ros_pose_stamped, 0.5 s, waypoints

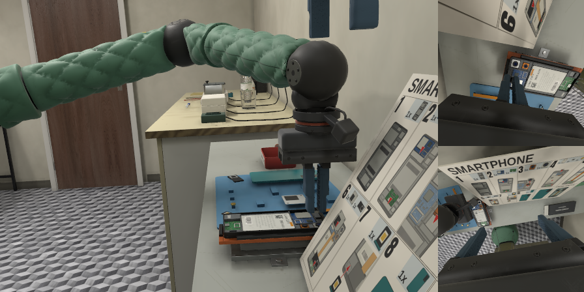R 772 -299 1176, 0 0 -100, 0 -100 0, 110. L 806 -97 915, -1 0 -100, -100 4 1, 7. Camera 643 -675 1147, 3 98 -22, 100 -4 -6
right_pose: {position: {x: 0.7719, y: -0.2988, z: 1.1763}, orientation: {x: 1.000, y: 0.000, z: -0.001, w: 0.000}}
right_gripper: {position: 0.1100}
left_pose: {position: {x: 0.8065, y: -0.0966, z: 0.9146}, orientation: {x: 0.691, y: -0.723, z: -0.006, w: 0.003}}
left_gripper: {position: 0.0070}

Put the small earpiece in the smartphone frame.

right_pose: {position: {x: 0.7717, y: -0.2984, z: 1.1765}, orientation: {x: 1.000, y: 0.000, z: -0.002, w: 0.000}}
left_pose: {position: {x: 0.8109, y: -0.1028, z: 0.9083}, orientation: {x: 0.691, y: -0.723, z: 0.000, w: 0.000}}
left_gripper: {position: 0.0065}
